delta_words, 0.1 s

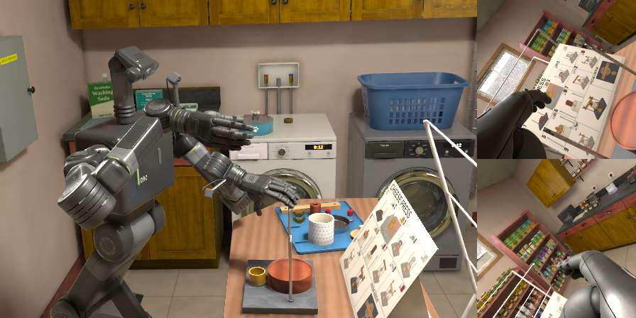R 0 350 1277, 97 16 16, 17 -4 -98, 96, tips 15 -12 123, 21 106 124, 4 106 125, -13 107 122, -28 104 102. L 89 669 1481, 58 81 0, -63 45 63, 96, tips 15 26 115, 21 -120 115, 4 -120 116, -12 -121 113, -29 -118 92. Base. Camera 874, -1 32 95, 100 3 0

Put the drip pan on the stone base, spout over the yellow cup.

R right 0 tipaway 0 L right 18 down 7 away 24 tipnear 3 ccw 10 tipleft 1t500500499i500500500m500500500l500500500
